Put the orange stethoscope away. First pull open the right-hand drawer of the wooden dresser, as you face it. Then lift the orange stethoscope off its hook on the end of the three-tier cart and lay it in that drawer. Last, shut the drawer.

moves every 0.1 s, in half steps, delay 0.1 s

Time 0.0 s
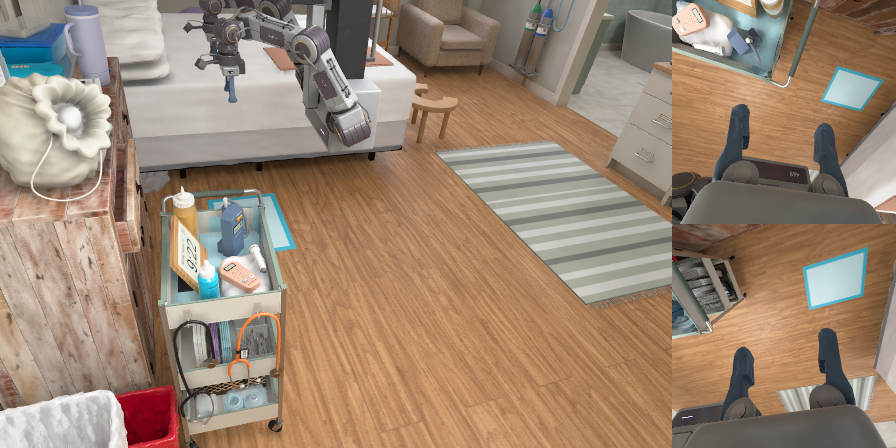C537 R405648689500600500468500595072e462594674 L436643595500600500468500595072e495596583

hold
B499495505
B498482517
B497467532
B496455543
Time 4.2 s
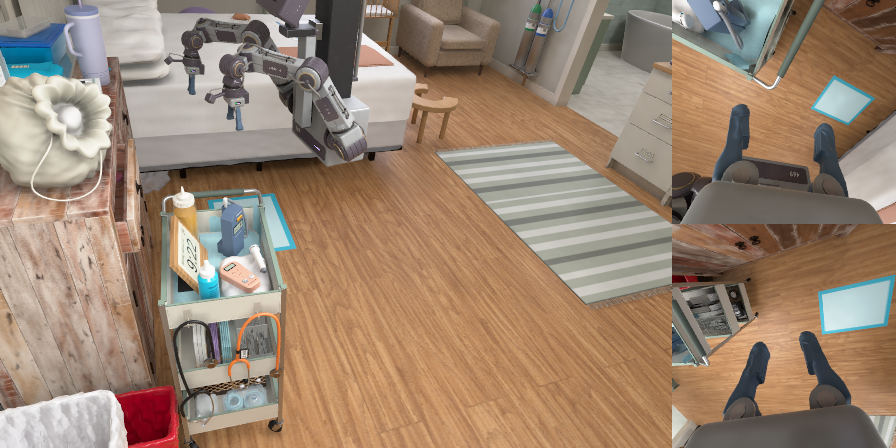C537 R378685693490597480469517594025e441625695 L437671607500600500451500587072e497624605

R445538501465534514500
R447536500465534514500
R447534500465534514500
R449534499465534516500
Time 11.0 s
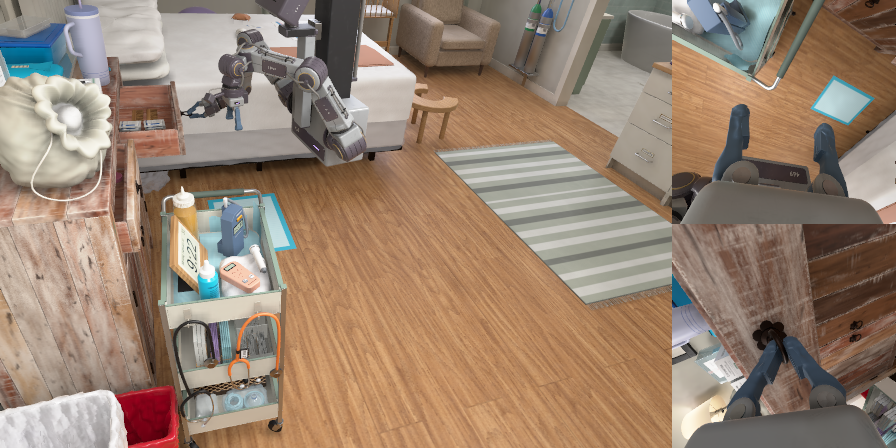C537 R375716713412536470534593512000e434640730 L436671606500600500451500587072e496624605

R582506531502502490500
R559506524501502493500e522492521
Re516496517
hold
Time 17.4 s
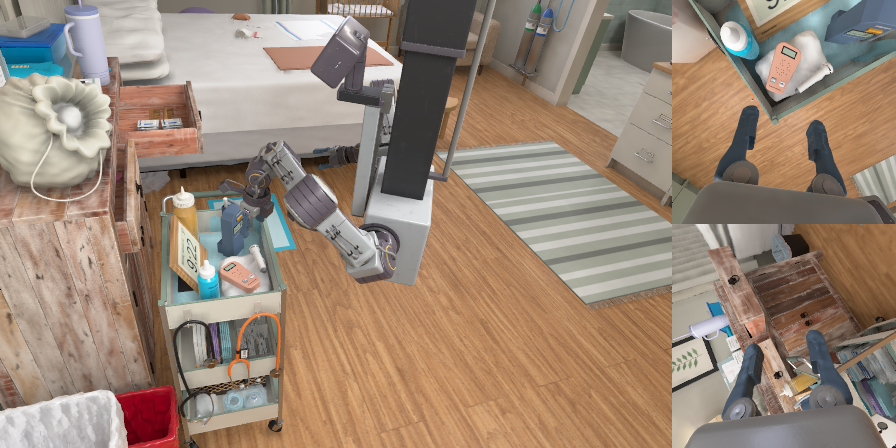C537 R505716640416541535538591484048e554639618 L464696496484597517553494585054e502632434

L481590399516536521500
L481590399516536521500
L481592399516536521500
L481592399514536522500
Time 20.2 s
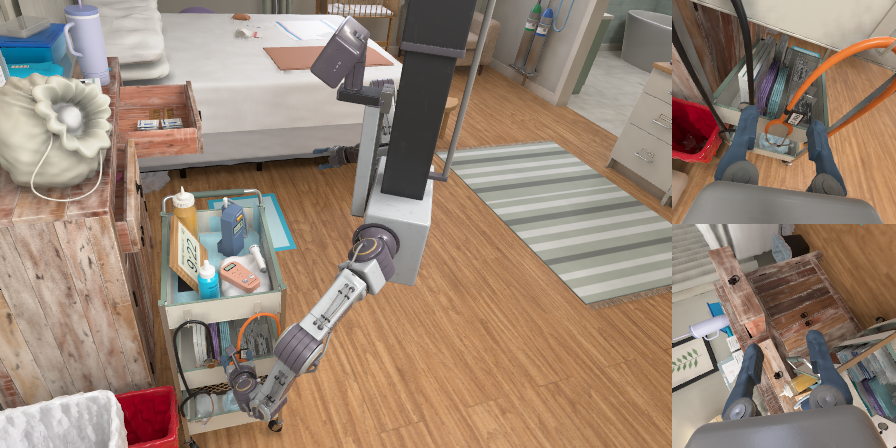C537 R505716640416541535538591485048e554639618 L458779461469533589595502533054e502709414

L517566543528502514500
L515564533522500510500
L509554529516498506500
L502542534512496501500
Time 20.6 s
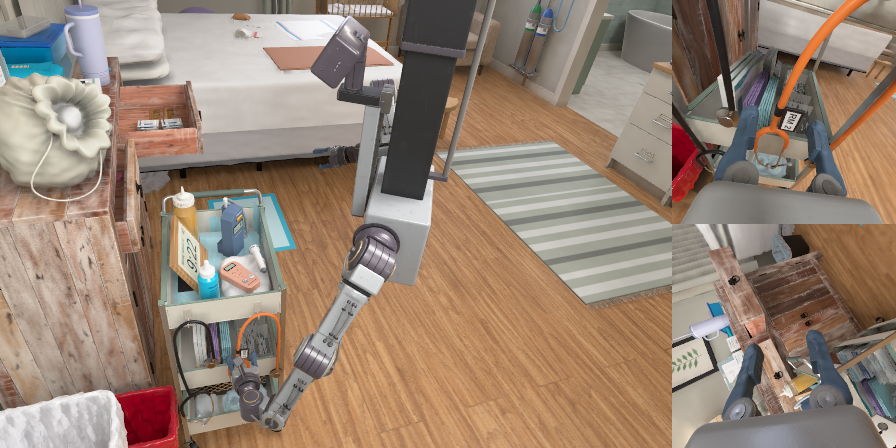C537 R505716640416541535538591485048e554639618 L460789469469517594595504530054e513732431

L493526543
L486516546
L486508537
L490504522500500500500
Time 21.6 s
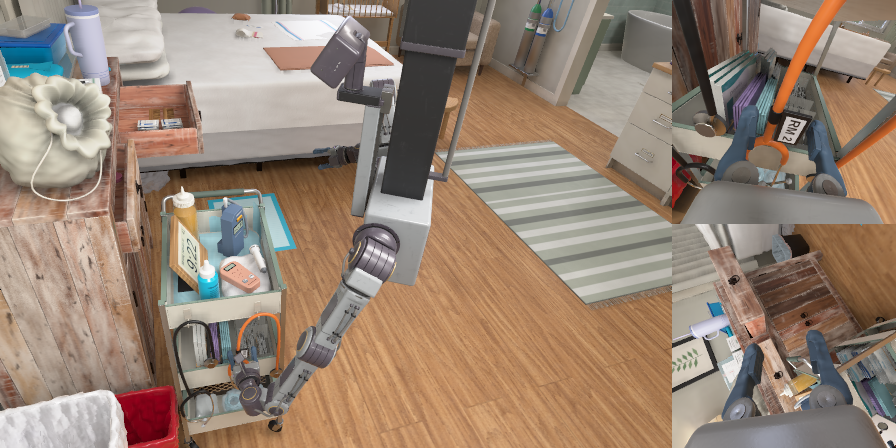C537 R505716640416541535538591485048e554639618 L458793477468514594595503532054e512735439

L500500500500500500460
L500500500500500500460
hold
L500500500500500500460
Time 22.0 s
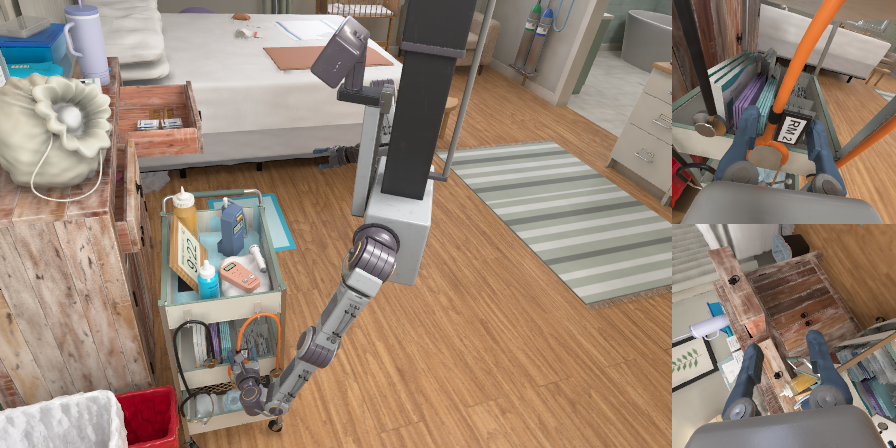C537 R505716640416541535538591485048e554639618 L458793477468514594595503532045e512735439

L500500500500500500460
hold
hold
hold
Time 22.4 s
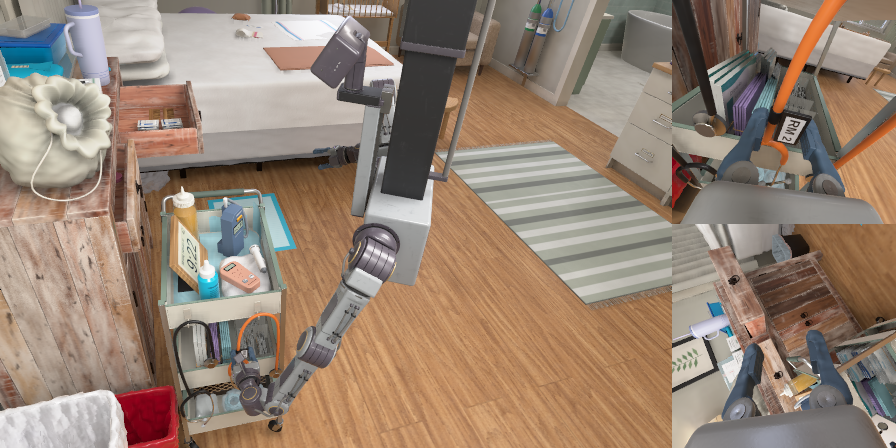C537 R505716640416541535538591485048e554639618 L458793477468514594595503532032e512735439

hold
L500496500
L498480501
L500464496e495488474
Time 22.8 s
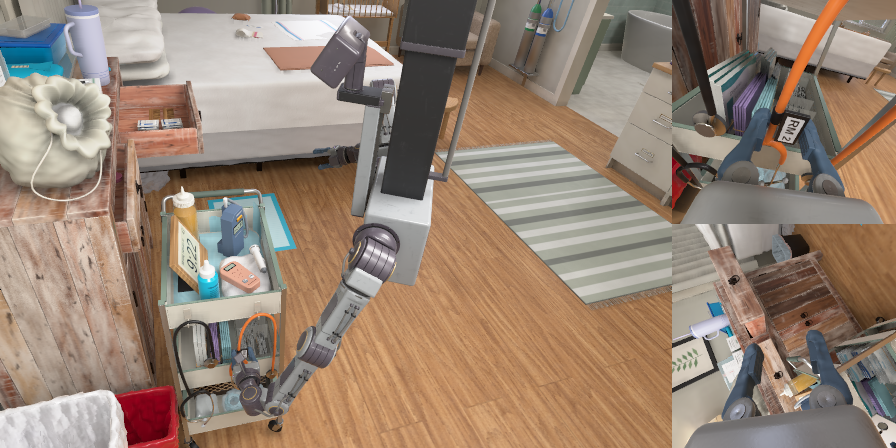C537 R505716640416541535538591485048e554639618 L458792477468514594595503532028e512735438

L503454483e491480460
L510450465e489468446
L518454443e494458428
L521456429499500498500e494450424
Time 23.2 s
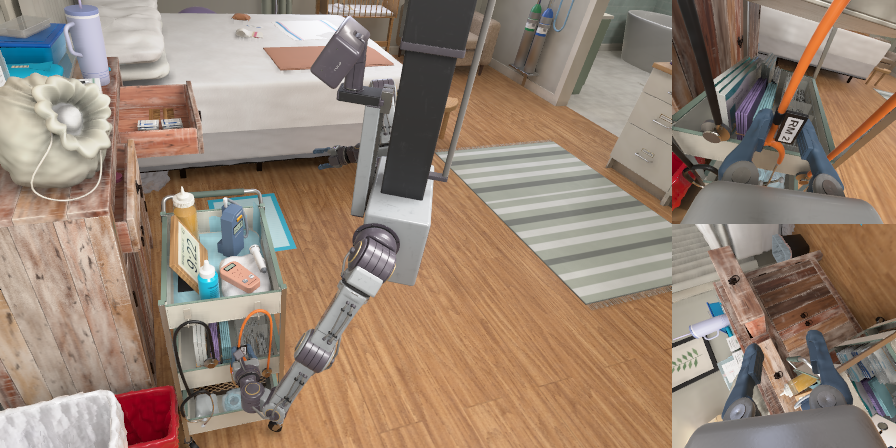C537 R505716640416541535538591485048e554639618 L459786474468515594595504532023e511730430

L517454435493502499500e476430423
L510448445488502497500
L505446454485500496500
L502440455480498494500
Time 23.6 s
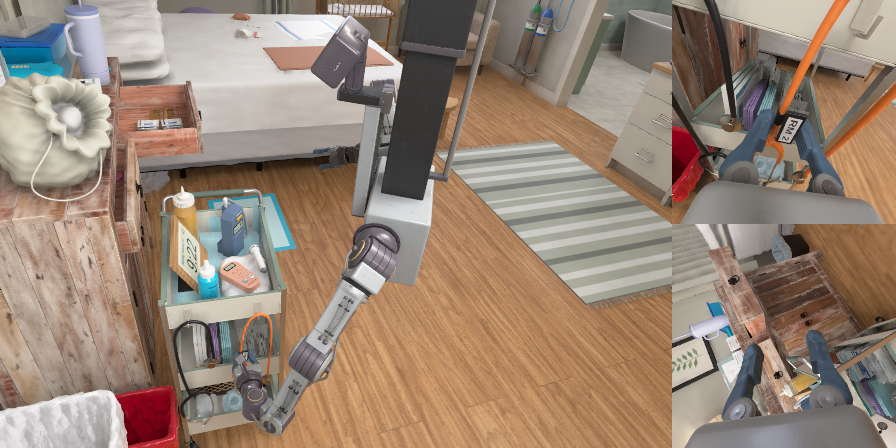C537 R505716640416541535538591485048e554639618 L461778464469519593595504531020e505716418

L502430460474500492500
L501422462472500491500
L500418467469500490500
Re502500499 L501418473471500489500e499352474
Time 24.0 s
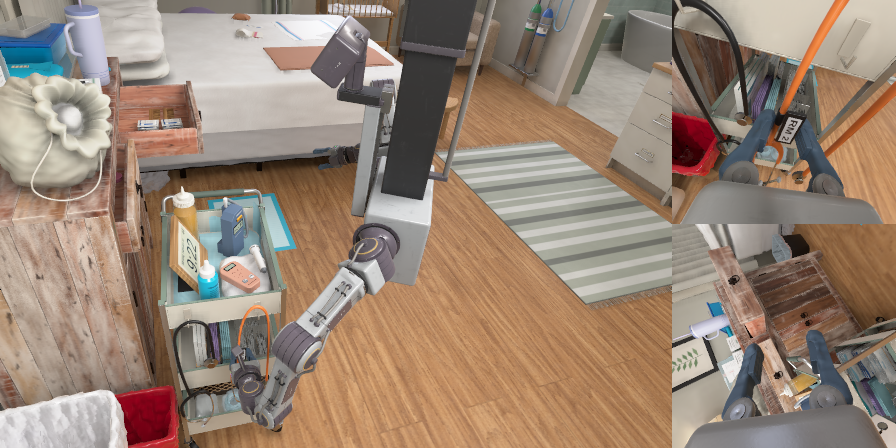C537 R505716640416541535538591485048e554639618 L461766457469534589595505531020e500691409

L502420475472502491500e492360501
L498414472469500490500e484354527
L492404464463498486500
L487396457458496484500
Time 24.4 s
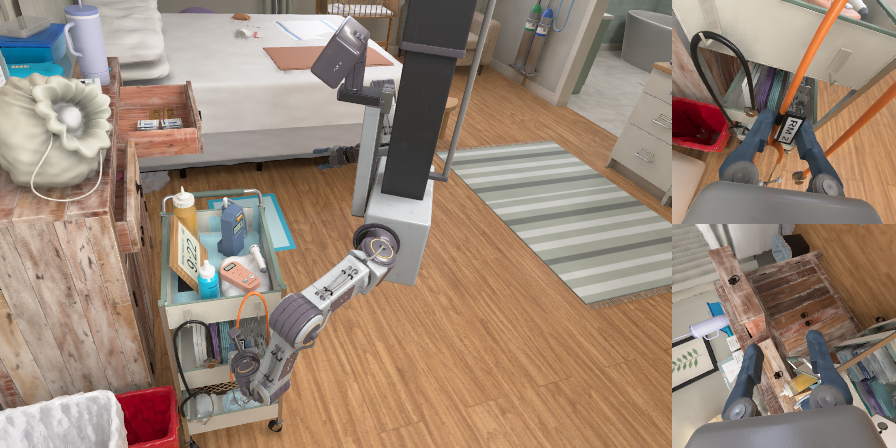C537 R505716640416541535538591485048e554639618 L461753453472551581595504531020e498666411

L486394456457494482500
L485396458456492480500
L485400463456490480500
L483406464457488478500
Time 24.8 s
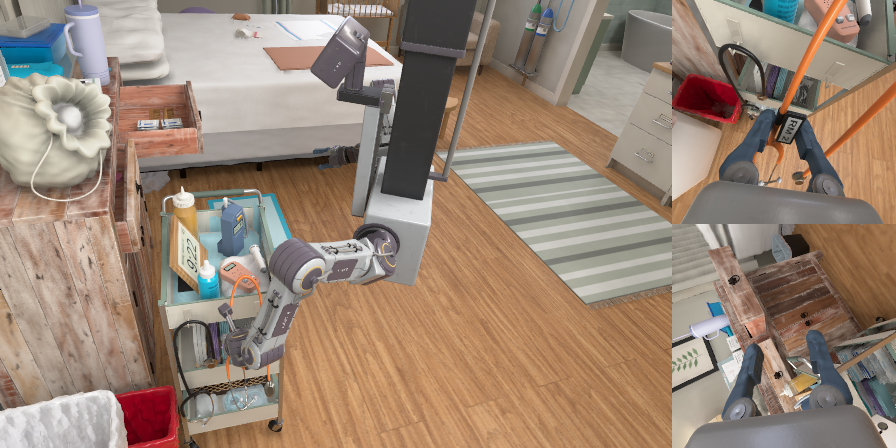C537 R505716640416541535538591485048e554639618 L460736446476572565594501534020e500642424

L484412465457486478500
L483416468459486477500
L484420470459484477500
L483422473461484476500
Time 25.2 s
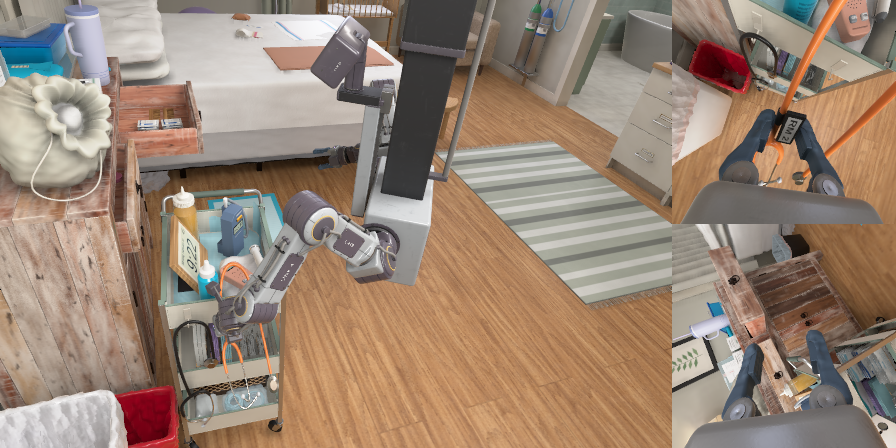C537 R505716640416541535538591485048e554639618 L457721440482588545591498542020e505629439

L483424473460484474500
L482426475460482474500
L482426475461482476500
L482426475461482476500
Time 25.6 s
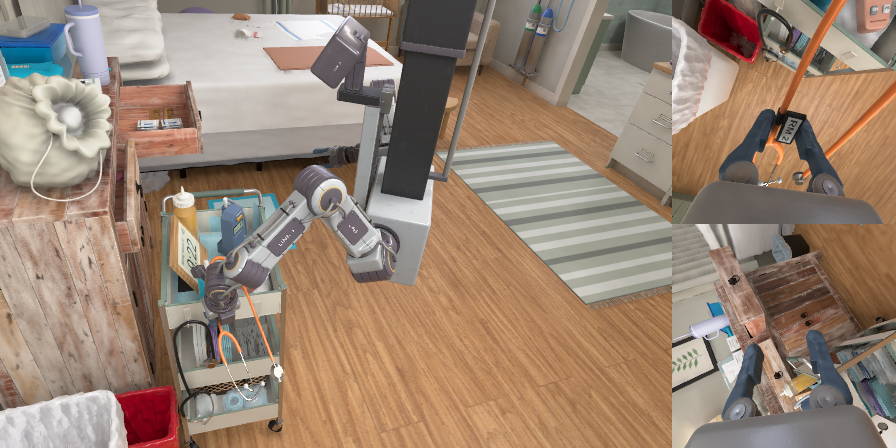C537 R505716640416541535538591485048e554639618 L455709435492597522585495552020e507624450

L484426474461482476500
L484428474462482475500
L485432476465484476500
L486440480469486481500
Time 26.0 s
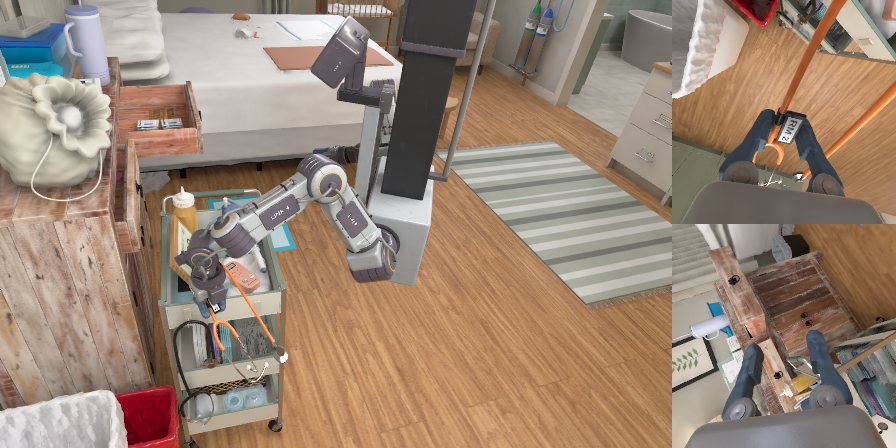C537 R505716640416541535538591485048e554639618 L452697431505600500578496562020e506624457

L491452484476488485500
L493466490484492490500
L496482495490496493500
hold
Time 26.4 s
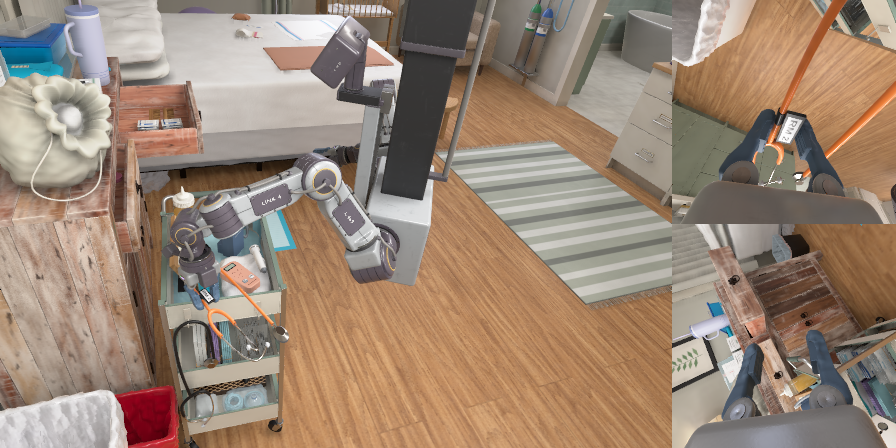C537 R505716640416541535538591485048e554639618 L451689428514598488574498567020e504625460

hold
L500498500
hold
hold
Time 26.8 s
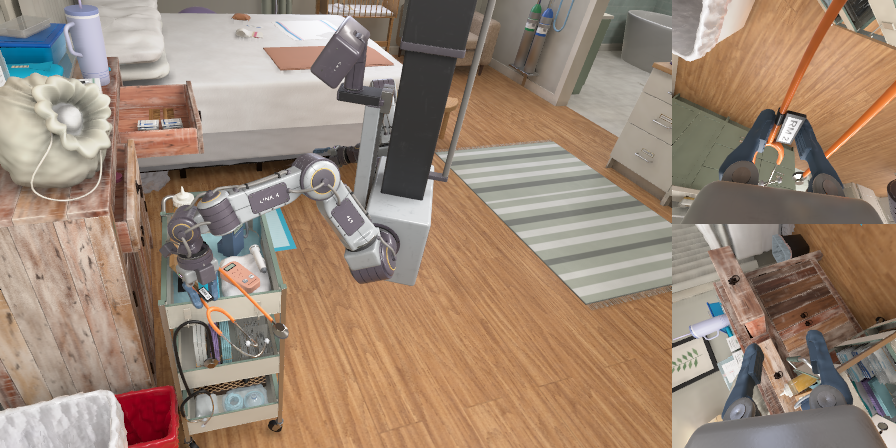C537 R505716640416541535538591485048e554639618 L450689428514598486574499567020e504625460

B501498499
B502496496
B504494492
B506491489
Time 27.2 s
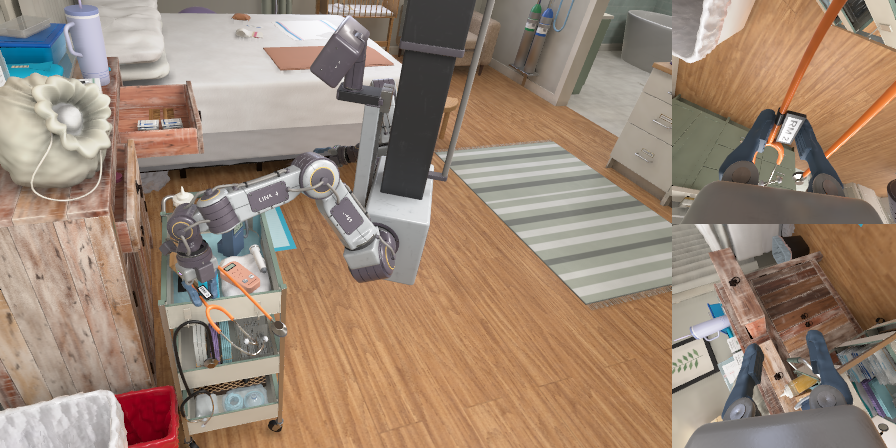C537 R506716642416541536537591484048e555639620 L449689431514598486575498566020e503625463

B507488487
B509485484
B511482481
L500500500 B513480478
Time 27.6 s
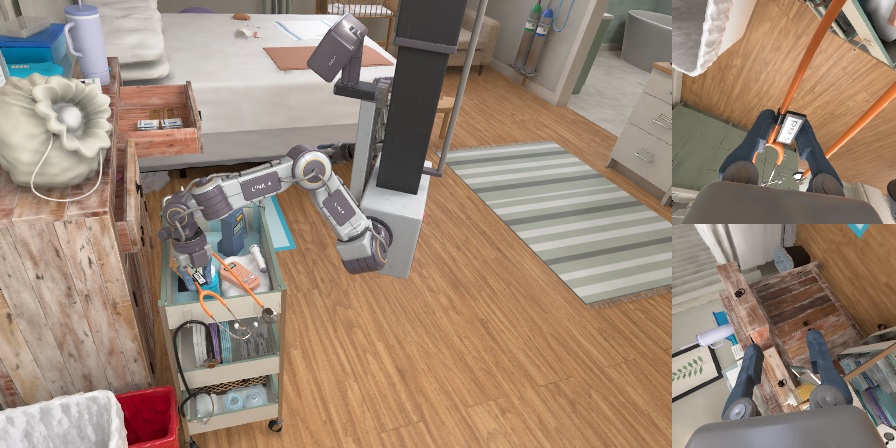C537 R510716651418541540537591482048e558639627 L443689444514598485578498563020e498625473

B515477475
B518475473
B520472471
B523470469
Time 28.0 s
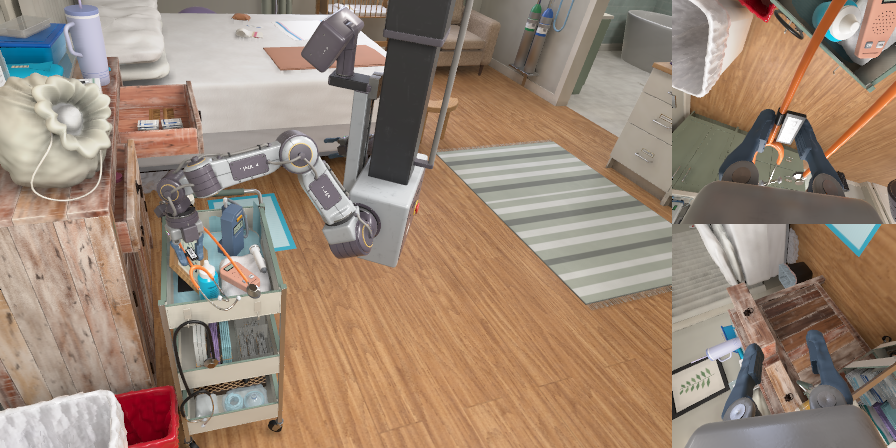C537 R517716668421541547535591479048e562639640 L433689466512598484583499556020e490625491

B526468466
B529466464
B531464463
B535463462
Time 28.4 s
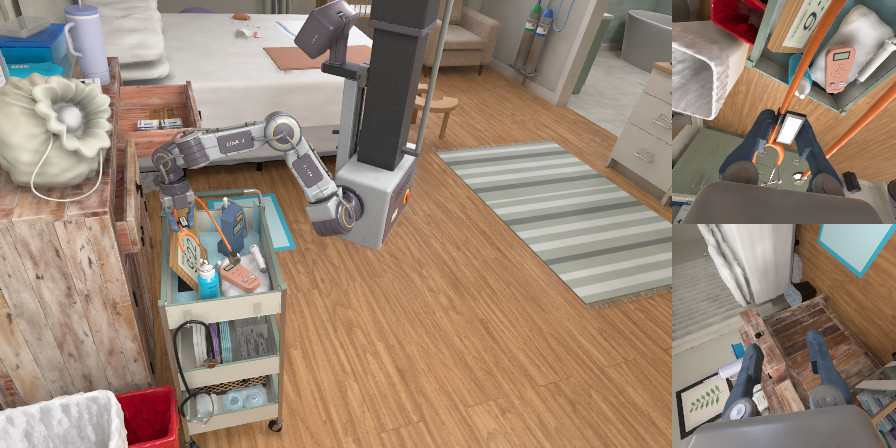C537 R526716689427541555533591476048e568639656 L420689498511598483588498547020e479625516

B538462460
B541461459
B544460459
B547460458
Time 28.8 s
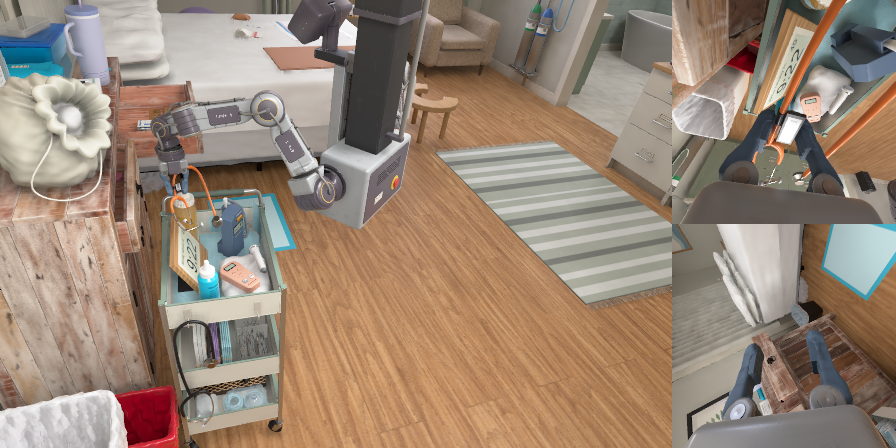C537 R535716715434541564529591472048e573639677 L406689538508598482593498535020e468625549

B550461457
B553462457
B555463457
B556465457
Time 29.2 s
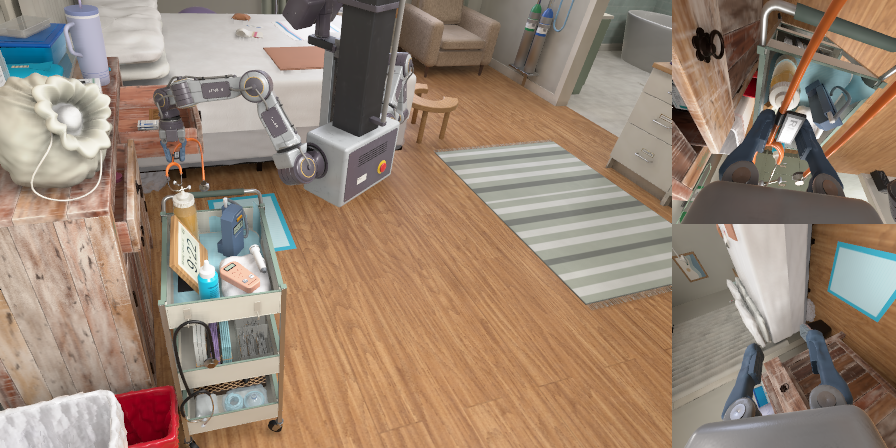C537 R544716741443541572525591468048e577639699 L393689584506598481597498523020e456625586

B557466457
B559468458
B559470459
B559473460
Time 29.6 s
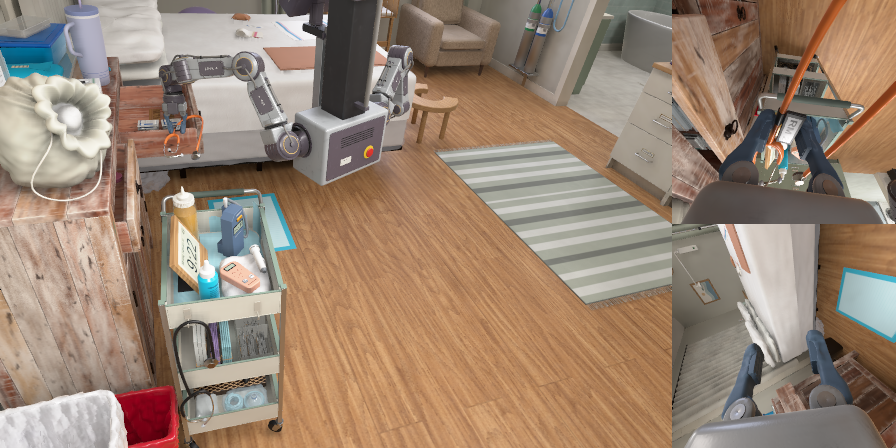C537 R553716767453541578521591465048e580639720 L383689630503598480599498510020e445625624

B559476461
B558478463
B556480465
B553482466
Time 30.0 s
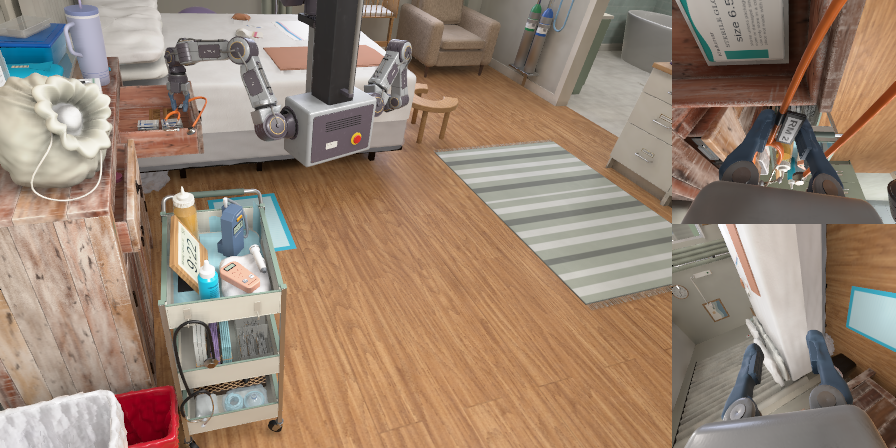C537 R560716788462541583517591463048e581639739 L375689672501598480600498498020e436625659

B551485468
B548488470
B545490473
B541491475
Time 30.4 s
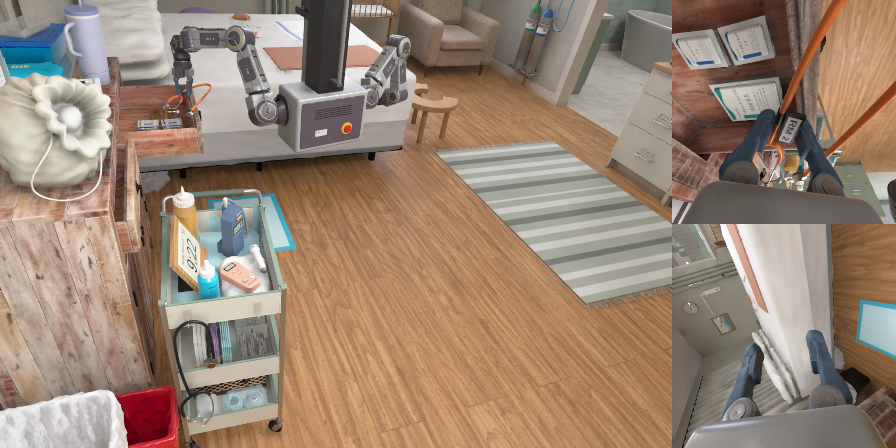C537 R565716804470541586513591462048e581639753 L370689706499598480599499489020e429625687

B537492478
B533494481
B528496483
B523497486
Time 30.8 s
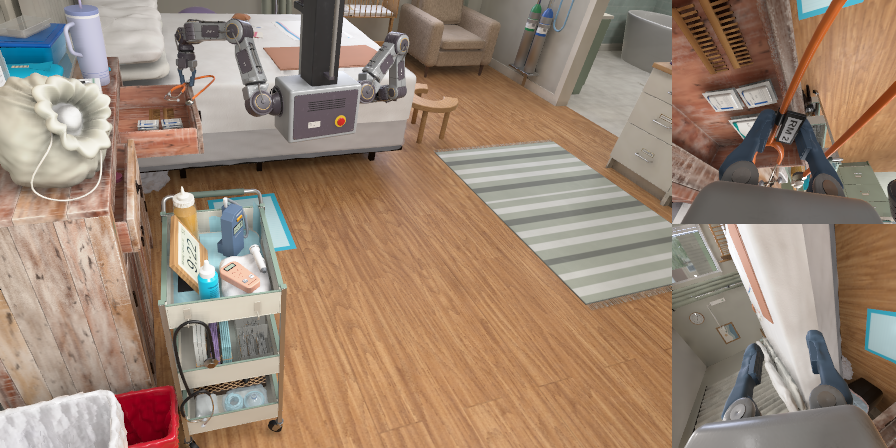C537 R568716815476541588511591461048e581639763 L367689728498598480599499483020e425625706

B518498489
B513498492
B508499495
hold
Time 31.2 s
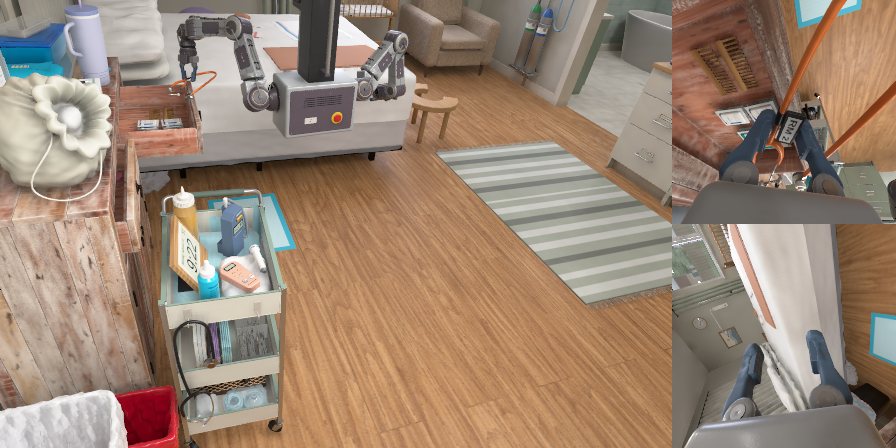C537 R569716819478541589510591461048e581639767 L366689738498598480598499480020e423625714

hold
hold
hold
hold
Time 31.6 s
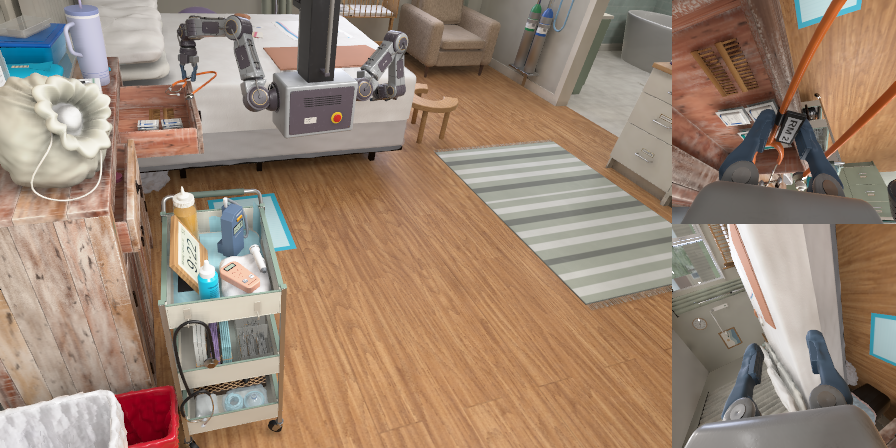C537 R569716819478541589510591460048e580639766 L366689737498598480598499480020e423625714

hold
hold
L484500485500494500500
L465500467500488500500
L442502445498480501500
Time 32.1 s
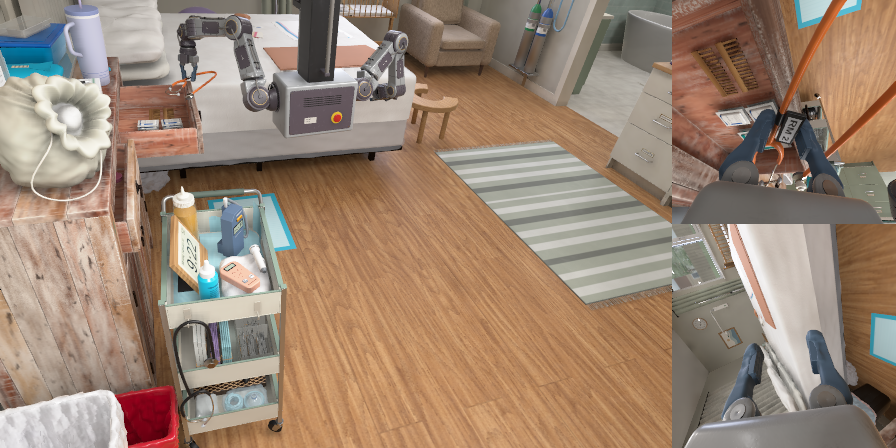C537 R569716819478541589510591461048e580639767 L365689737498598480598499482020e422626713

L425504426498472501500
L413504414498468501500
L405504407498466501500
L402504404496464502500
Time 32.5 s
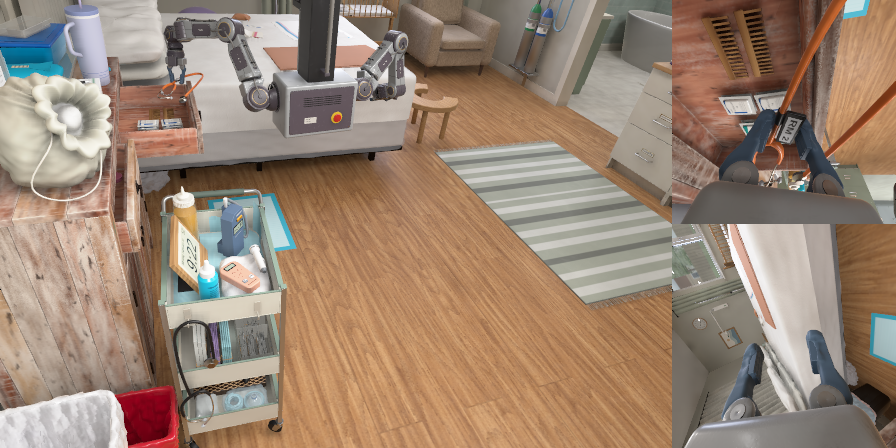C537 R569716819478541589510591460048e580639767 L352689725501598480600498497019e412629709

L403508403496464502500
L405516407496464502500
L412530413498468501500
L432558432498474501500
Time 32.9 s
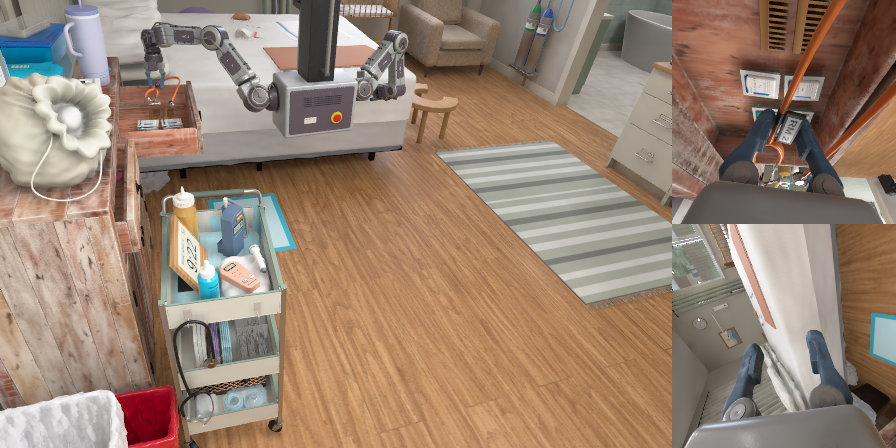C537 R569716819478541589510591460048e580639767 L336691709505598479598498518019e398637702

L456584456499484503500
L479602477
L491608491
L497596497
